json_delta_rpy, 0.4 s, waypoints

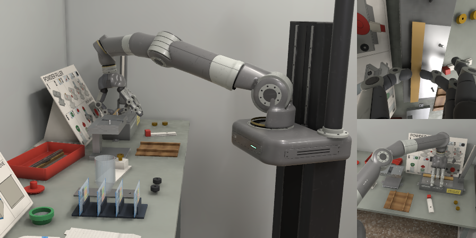R 435 -604 81, -14 5 -99, -92 37 15, 16, tips 0 -22 158, 30 94 176, 0 17 160, -30 102 174. Base. Camera 819 1273 493, -32 -92 -22, -94 33 2

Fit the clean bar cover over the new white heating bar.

{"arm": {"position": {"x": -0.3, "y": 0.8, "z": -1.9}, "grip": 0.17, "thumb": {"thumb_x": 0.0, "thumb_y": -4.9, "thumb_z": -0.1}, "index": {"index_x": 0.0, "index_y": 0.2, "index_z": -0.1}, "middle": {"middle_x": 0.0, "middle_y": 5.3, "middle_z": 0.7}, "ring": {"ring_x": 0.0, "ring_y": -1.6, "ring_z": 1.0}}, "base": {"forward": -0.1, "left": 0.0, "turn_left": 0.0}}
